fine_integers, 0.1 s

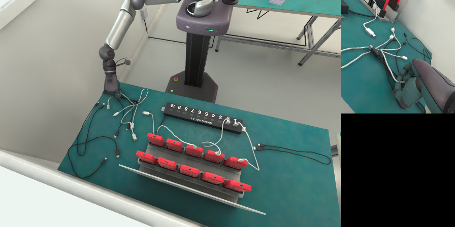R 552 -332 5, 8 5 -100, 96 28 9, 0, tips 18 38 105, 20 49 107, 7 45 63, -10 43 56, -22 41 51. Base. Camera 937 137 754, -42 -18 -89, -29 96 -6
55216,-33226,487,18589,24876,1329,0,1784,3751,10487,1952,4948,10707,675,4472,6257,-996,4287,5601,-2171,4140,5118,0,0,0

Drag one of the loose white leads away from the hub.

55205,-33270,189,18594,24875,1329,30,1784,4051,10287,1952,4748,10407,675,4471,6457,-996,4187,5801,-2109,4065,5142,9,-10,0
